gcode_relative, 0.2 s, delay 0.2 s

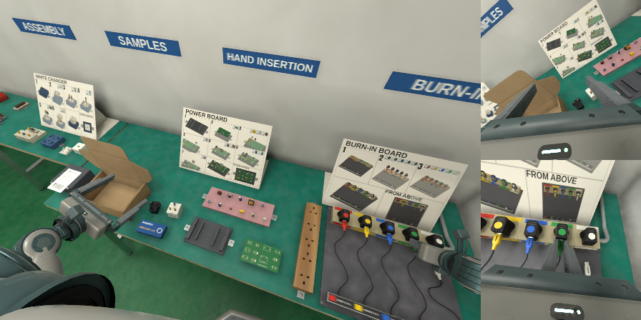R 569 -509 65, 62 -5 -78, -8 -100 0, 15. L 402 488 240, 91 -7 -42, -24 -90 -37, 128. Base. Camera 125 20 840, 64 18 -75, 27 -96 0

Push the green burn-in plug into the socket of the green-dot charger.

T1 G91 G1 X-0.8 Y-0.7 Z-1.7 A0.0 B0.0 C0.0 S0.0
T2 G91 G1 X1.1 Y-0.1 Z-0.3
M100 (base) 0.5 -0.1 0.1
